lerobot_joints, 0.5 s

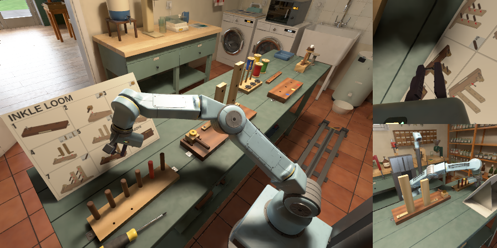R joints -14 51 57 49 -60 88 67, 613 416 86, 13 36 -92, 62 70 36, 20. Torso joints 275. Camera 140 576 601, 51 -57 -65, -72 -70 5
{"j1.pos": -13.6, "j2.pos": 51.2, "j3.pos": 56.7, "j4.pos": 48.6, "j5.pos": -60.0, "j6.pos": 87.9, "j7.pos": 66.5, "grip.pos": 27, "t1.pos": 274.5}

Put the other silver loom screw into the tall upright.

{"j1.pos": -10.7, "j2.pos": 48.5, "j3.pos": 58.7, "j4.pos": 52.5, "j5.pos": -67.0, "j6.pos": 91.5, "j7.pos": 36.1, "grip.pos": 1, "t1.pos": 274.3}
